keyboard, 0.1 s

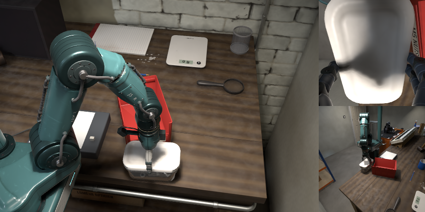R -30 803 567, 3 100 5, 9 -5 99, 91, tips 0 -53 123, 10 52 124, -10 52 124. Camera 897, -1 72 69, 100 1 0

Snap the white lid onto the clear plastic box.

> f3 x15
